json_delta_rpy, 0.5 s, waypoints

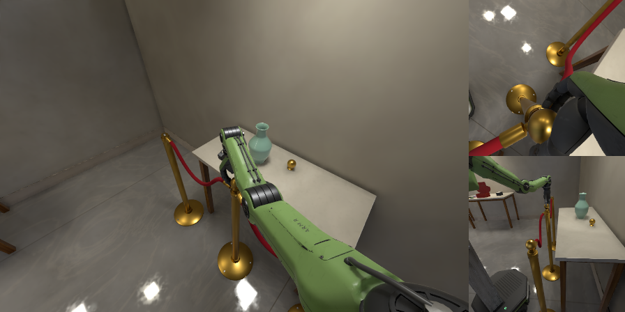R 609 -170 945, -49 -35 -80, 65 47 -60, 59, tips 15 10 125, 24 83 125, 7 84 125, -10 40 66. Base. Camera 131 -24 1547, 71 -21 -67, -28 -96 0

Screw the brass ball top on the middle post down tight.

{"arm": {"position": {"x": -3.9, "y": 0.7, "z": -0.3}, "rotation": {"roll": 0.7, "pitch": -2.0, "yaw": 65.0}, "thumb": {"thumb_x": -0.1, "thumb_y": 0.1, "thumb_z": 0.0}, "index": {"index_x": 0.0, "index_y": 0.2, "index_z": 0.0}, "middle": {"middle_x": 0.1, "middle_y": 0.2, "middle_z": 0.0}, "ring": {"ring_x": 0.0, "ring_y": 0.1, "ring_z": -0.6}}}
